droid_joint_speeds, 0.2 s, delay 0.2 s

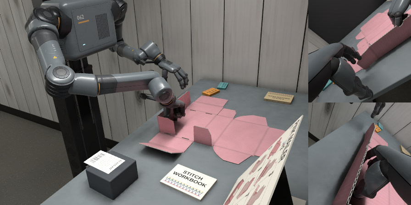R joints 47 37 -68 94 80 -49 -39, 493 21 19, 0 1 -100, -4 100 1, 39, tips 17 8 124, 27 82 125, 6 44 75, -13 40 67. L joints -37 29 -24 139 -18 -53 39, 373 227 87, 19 2 -98, -98 -5 -19, 81, tips 17 1 124, 28 -96 125, 6 -96 125, -17 -96 121. Torso joints 693. Base. Camera 1089 -874 627, -55 71 -43, 81 58 -8

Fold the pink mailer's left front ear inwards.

[-0.01, 0.02, 0.00, 0.04, -0.01, 0.00, 0.02, 0.76, 0.008, 0.066, -0.008, -0.005, -0.074, -0.016, 0.000, 0.000, -0.008, 0.000, 0.000, -0.008, 0.38, 0.00, 0.08, -0.30, 0.23, -0.03, -0.03, 0.23, 0.000, 0.017, -0.005, -0.001, -0.005, -0.005, 0.000, 0.013, 0.001, 0.002, 0.007, 0.000, 0.000, 0.000, 0.000, 0.00]
